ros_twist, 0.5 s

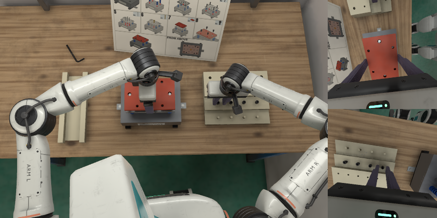R 447 -292 60, 0 0 -100, 10 100 0, 25. L 473 -37 167, 0 0 -100, -100 10 0, 110. Base. Camera 178 -46 1104, 25 -3 -97, -12 -99 1

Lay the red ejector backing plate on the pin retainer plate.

right_twist: {linear: {x: 0.000, y: 0.000, z: 0.000}, angular: {x: 0.00, y: 0.00, z: 0.00}}
right_gripper: {position: 0.025}
left_twist: {linear: {x: -0.001, y: 0.000, z: -0.038}, angular: {x: 0.00, y: 0.00, z: 0.00}}
left_gripper: {position: 0.097}
cmd_vel: {linear: {x: 0.000, y: 0.000}, angular: {z: 0.000}}
